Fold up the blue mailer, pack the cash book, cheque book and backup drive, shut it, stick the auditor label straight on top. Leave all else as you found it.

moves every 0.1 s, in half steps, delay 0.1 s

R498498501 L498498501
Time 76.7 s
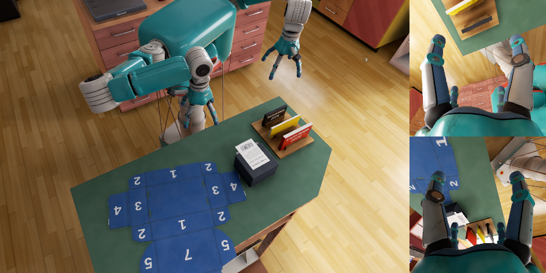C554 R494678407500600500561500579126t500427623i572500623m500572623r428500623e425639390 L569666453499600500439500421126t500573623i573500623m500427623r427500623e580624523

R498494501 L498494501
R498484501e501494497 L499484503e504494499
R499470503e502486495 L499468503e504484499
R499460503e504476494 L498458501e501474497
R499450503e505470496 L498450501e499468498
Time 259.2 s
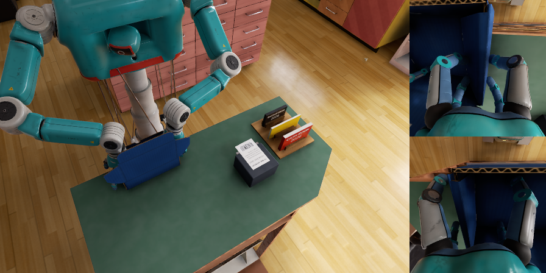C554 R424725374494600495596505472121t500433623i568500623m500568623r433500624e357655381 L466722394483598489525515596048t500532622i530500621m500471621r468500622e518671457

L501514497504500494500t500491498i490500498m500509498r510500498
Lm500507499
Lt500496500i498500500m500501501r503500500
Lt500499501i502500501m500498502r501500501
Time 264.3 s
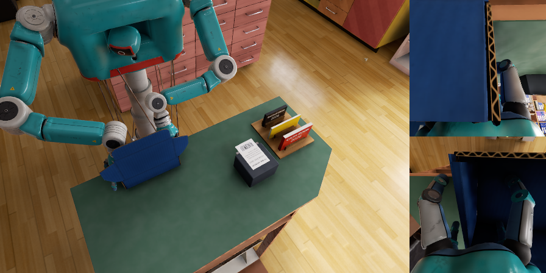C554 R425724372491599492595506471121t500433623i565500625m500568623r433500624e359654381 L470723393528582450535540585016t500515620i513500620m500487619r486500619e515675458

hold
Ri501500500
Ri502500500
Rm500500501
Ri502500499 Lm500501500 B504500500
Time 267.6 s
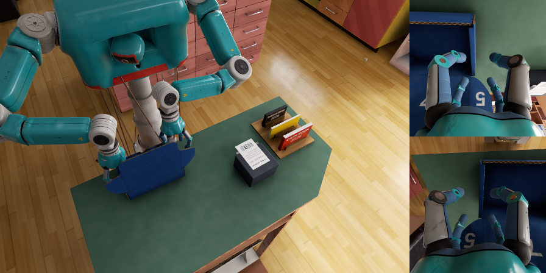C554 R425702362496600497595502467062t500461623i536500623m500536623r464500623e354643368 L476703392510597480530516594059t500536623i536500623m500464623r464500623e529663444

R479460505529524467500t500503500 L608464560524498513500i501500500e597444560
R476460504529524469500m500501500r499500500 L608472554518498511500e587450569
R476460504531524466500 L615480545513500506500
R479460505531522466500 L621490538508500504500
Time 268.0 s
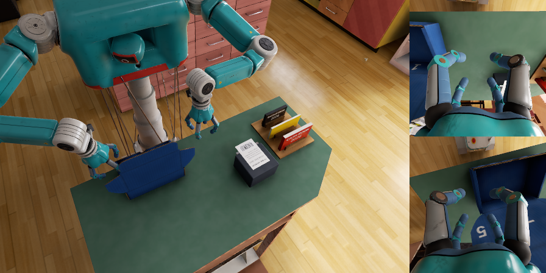C554 R421693363522596516586489450060t500463623i536500623m500537623r464500624e338642372 L499696404501600497528503596060t500537623i536500623m500464623r464500623e550651456

R480458503529522467500 L622494534
R486458496529524469500 L621498530
R493456492529524469500 L624498529
R501458489527522467500 L622498530
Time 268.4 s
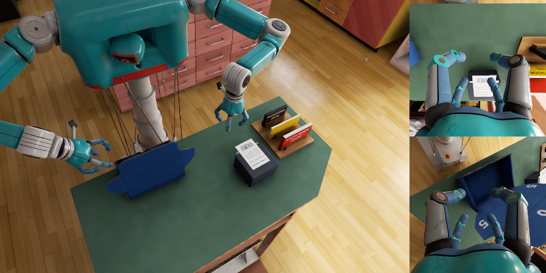C554 R417684364549582530572482433060t500463623i536500623m500537623r464500623e325643378 L526695412499600500528500596060t500537623i537500623m500464623r464500623e562646474

R502456487529524467500 L622498530
R502456487529524467500 L622498530
R506460485527522467500 L622496530
R518470479526520470500e499526509 L621498530
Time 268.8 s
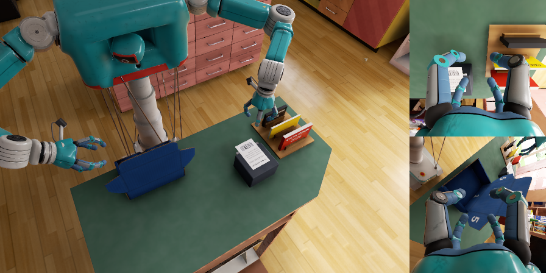C554 R418675361572560535554482418060t500463623i536500623m500537623r464500623e319646383 L553695418499600500528500596060t500537623i537500623m500464623r464500623e568641489

R536482469524518473500 L615506528
R556498455522516478500 L594528522
R562510453516514484500 L567542515
R538506474507508491500 L530528509
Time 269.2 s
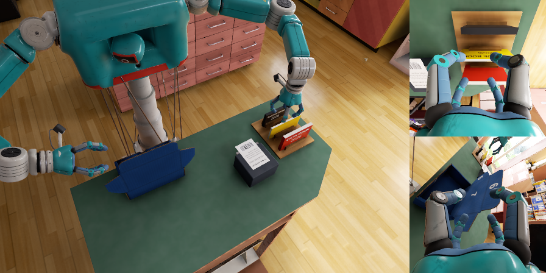C554 R426671354587537533539488409060t500463623i536500623m500537623r464500623e324654383 L577698423499600500527501596060t500537623i537500623m500464623r464500623e569639495

R511500494 L508506506
hold
hold
R501498502
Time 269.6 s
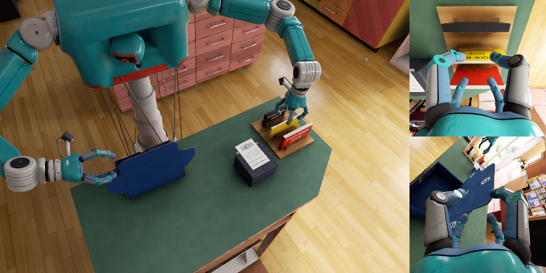C554 R431671350589533531536490407060t500463623i536500623m500537623r464500623e328657381 L581701424499600500528500596060t500537623i537500623m500464623r464500623e569640495

hold
R498496505 L499496498
hold
hold
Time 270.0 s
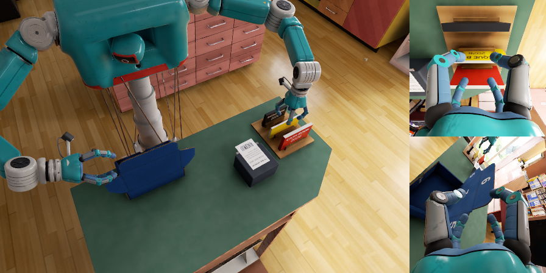C554 R431672350589533531536490407060t500463623i536500623m500537623r464500623e328657381 L581702424500600500528500596060t500537623i537500623m500464623r464500623e569641495

hold
L497518499t500495500i496500500m500505500r505500500
L497536497
L497546499t500495500i496500500
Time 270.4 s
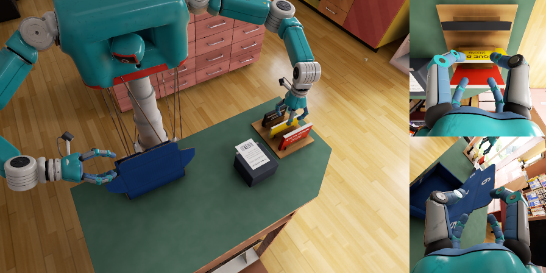C554 R431671350589533531536490407060t500463623i536500623m500537623r464500623e328657381 L581703424500600500527500596058t500536623i536500623m500465623r464500623e569641495

L500546500t500495500i496500500m500505500r505500500
L499536503t500495500i496500500r505500500
L499522503t500495500i496500500m500504500
L499510503t500495500i496500500m500504500r505500500
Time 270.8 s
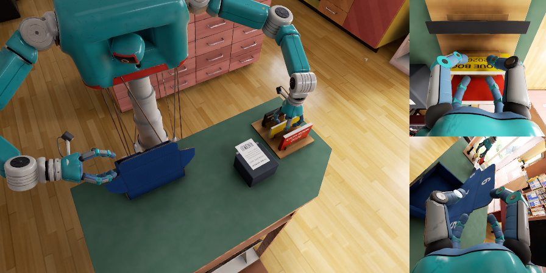C554 R431671350589533531536490407060t500463623i536500623m500537623r464500623e328657381 L581713423499600500527500596045t500529623i531500623m500470623r470500623e568646493

Lt500495500i496500500m500504500r505500500
Lt500495500i496500500m500504500
Lt500495500i496500500m500504500r505500500
Lt500495500i496500500m500504500r505500500
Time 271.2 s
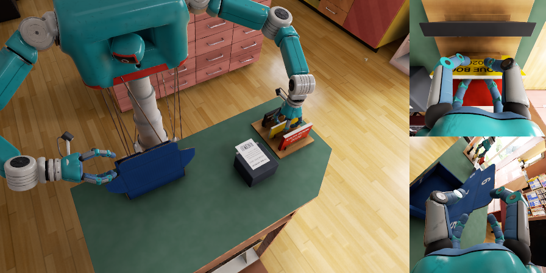C554 R431671350589533531536490407060t500463623i536500623m500537623r464500623e328657381 L581714423499600500527500596035t500523623i526500623m500475623r476500623e567647493

Lt500495500i496500500m500504500r505500500
Lt500495500i496500500m500505500r505500500
Lt500495500i496500500m500505500r505500500
Lt500495500i496500500m500505500r505500500
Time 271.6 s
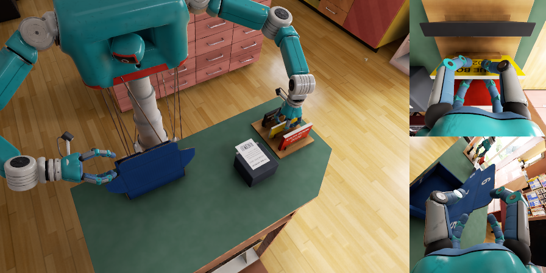C554 R431671350589533531536490407060t500463623i536500623m500537623r464500623e328657381 L581714423500600500527500596024t500516623i522500623m500479623r481500623e567647493

Lt500495500i496500500m500505500r505500500
Lt500499500i496500500m500505500r505500500
Li496500500m500505500r501500500
Li496500500m500505500
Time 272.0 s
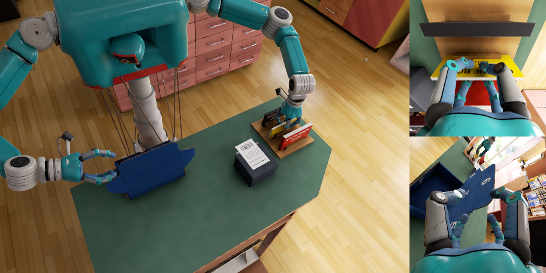C554 R431671350589533531536490407060t500463623i536500623m500537623r464500623e328657381 L581714423500600500527500596015t500513624i518500623m500485623r485500624e567647493

Li495500500m500500499
L500496500i495500500
L500484500i497500500m500499499
L500468500t500492496i492500495m500512495r510500495
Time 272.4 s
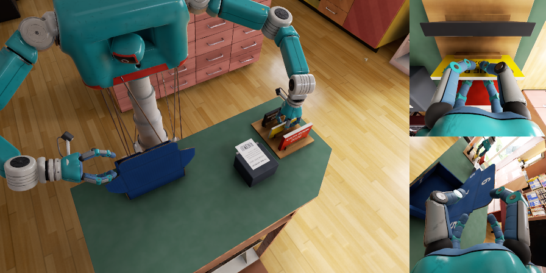C554 R431671350589533531536490407060t500463623i536500623m500537623r464500623e328657381 L581714423500600500527500596015t500514624i514500624m500486623r485500624e567647493

L499446503t500486492i484500489m500521489r519500489
L496430501t500483489i478500485m500526484r525500484
L480406492t500484490m500524485r523500485
L458398483m500523486r521500487
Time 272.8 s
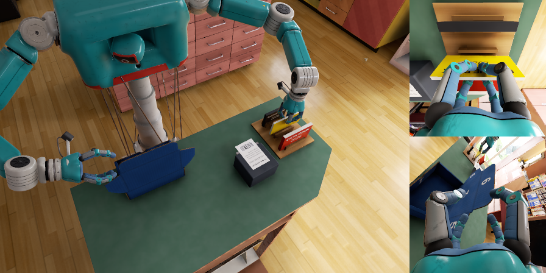C554 R431671350589533531536490407060t500463623i536500623m500537623r464500623e328657381 L580704423500600500528500596009t500511622i512500622m500489622r489500622e568642494

L426430475497500499500t500485491
L397472472495500498500
L384496470494500496500
L381500467494500496500
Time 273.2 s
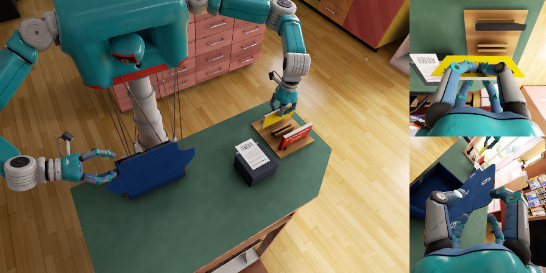C554 R431671350589533531536490407060t500463623i536500623m500537623r464500623e328657381 L566690418501600498528502596009t500511622i511500622m500489622r489500622e569638491

L376500467492500496500
L379500468493502498500
L379500470493502498500
L379500470493500498500
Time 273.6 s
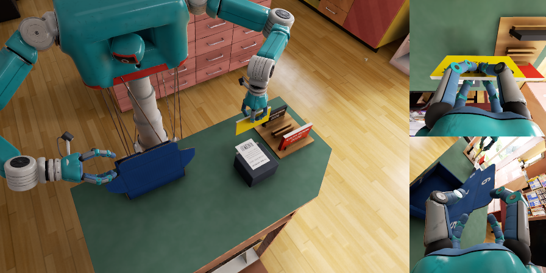C554 R431671350589533531536490407060t500463623i536500623m500537623r464500623e328657381 L540691411504600493528506596009t500511622i511500622m500489622r489500622e565643481

L379500470492500496500e464518426
L381500469492500496500
L382502465488502496500
L384504460483502493500
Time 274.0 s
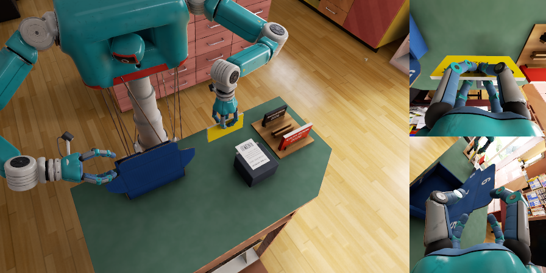C554 R431671350589533531536490407060t500463623i536500623m500537623r464500623e328657381 L514691404507599488529510595009t500511622i511500622m500489622r489500622e557648465

L385504455480502490500
L386506451476502487500
L386506451476502487500
L386506453476502487500
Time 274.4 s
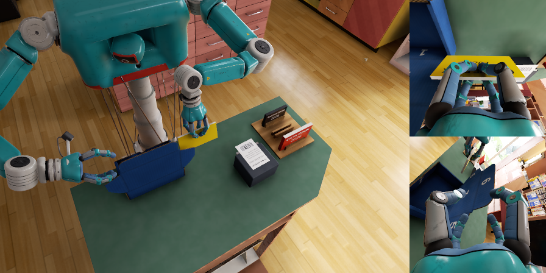C554 R431671350589533531536490407060t500463623i536500623m500537623r464500623e328657381 L489693394513595473531521593009t500511622i511500622m500489622r489500622e542651447

L388506452476502487500
L387508450477502489500
L391516447485502494500
L401522447e396496468
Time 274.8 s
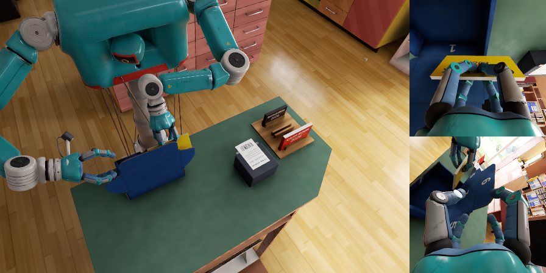C554 R431671350589533531536490407060t500463623i536500623m500537623r464500623e328657381 L465695382522588458535534587009t500511622i511500622m500489622r489500622e519653434

L442514467
L482502489
hold
hold
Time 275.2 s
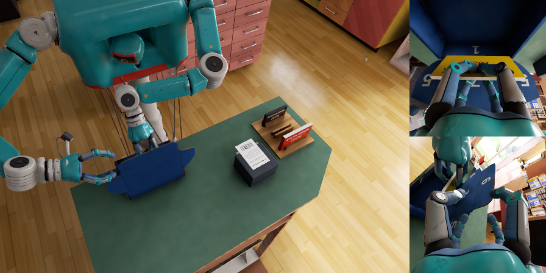C554 R430672350589533531536490407060t500463623i536500623m500537623r464500623e328657381 L451698375522587456536535587009t500511622i511500622m500489622r489500622e504652430

hold
L499498503
hold
L499498504i478499485r521499487
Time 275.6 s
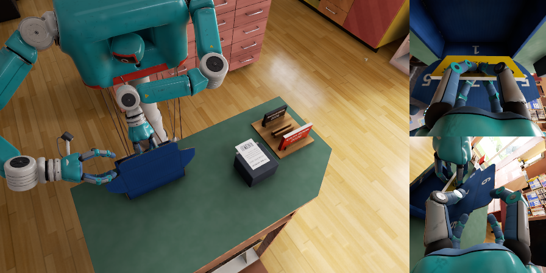C554 R430672350589533531536490407060t500463623i536500623m500537623r464500623e328657381 L451698375522587455536535586009t500511622i511500622m500489622r489500622e505652430

L499498503499500498500
hold
L499496503
hold
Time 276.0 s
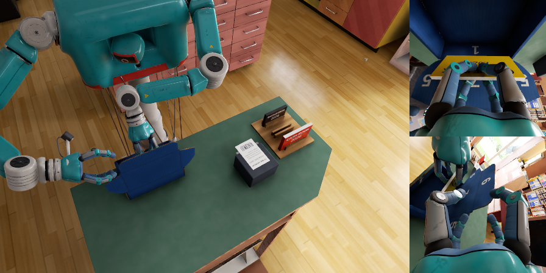C554 R431671350589533531536490407060t500463623i536500623m500537623r464500623e328657381 L451698375523587455536535586009t500511622i511500622m500489622r489500622e505652430

L498516494
L498548482
L498566477500502500500
L502564482
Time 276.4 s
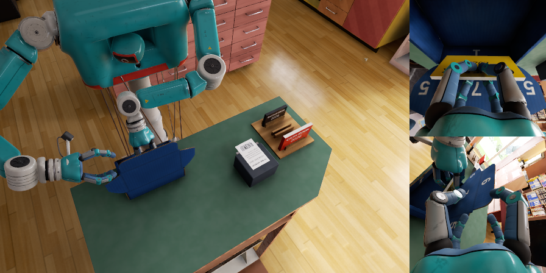C554 R431671350589533531536490407060t500463623i536500623m500537623r464500623e328657381 L451705372522587455536535586009t500511622i511500622m500489622r489500622e503654430

L504550488
L504538492
L502522495
hold
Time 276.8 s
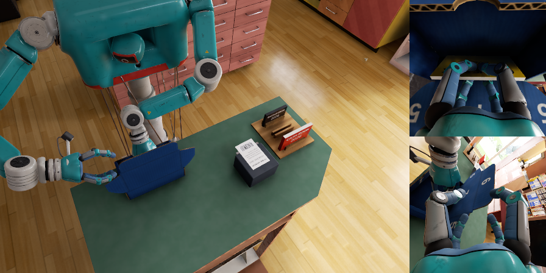C554 R431671350589533531536490407060t500463623i536500623m500537623r464500623e328657381 L452716369522587455536535586009t500511622i511500622m500489622r489500622e500659432

hold
hold
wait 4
L501498502503500501500t500492496i488499493m500512494r511499494
L499498503505500502500t500500501i499500500m500501500r501500500
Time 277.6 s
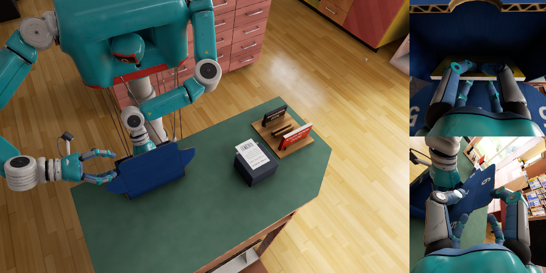C554 R431671350589533531536490407060t500463623i536500623m500537623r464500623e328657381 L452717369522587455537535586009t500511622i512500622m500489622r489500622e500660432

L499500503508500504500t500501500i501500500m500499500r499500500
L499500503508500504500t500502500i503500500m500498500r498500500
L499500503506500504500t500503499i504500499m500497499r497500499
L499500503508500504500t500508500i508500500m500491500r492500500
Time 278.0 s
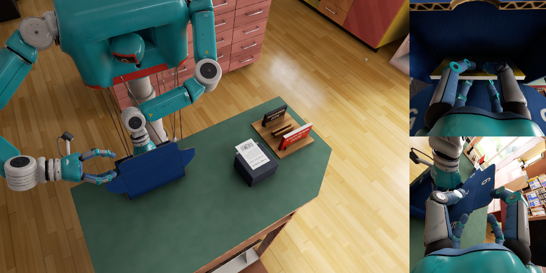C554 R430671350589533531536490407060t500463623i536500623m500537623r464500623e328657381 L452717370520589460536532588014t500514623i514500622m500487623r486500623e500660432

L499500503510500503500t500519499i519500500m500481500r481500500
L499500503510500505500t500524500i524500501m500476501r476500501
L497500503508500506500t500523500i524500501m500476500r476500501
L499502504508500506500i515500500m500484500
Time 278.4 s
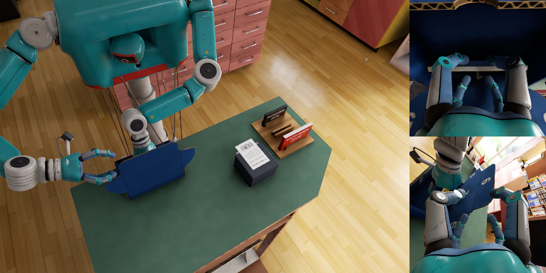C554 R430671350589533531536490407060t500463623i536500623m500537623r464500623e328657381 L452718370516593466535527590055t500535623i534500623m500467623r467500623e499660432

L498504505508500504500
L498506505
L496508508503500501500
L498508507503500501500
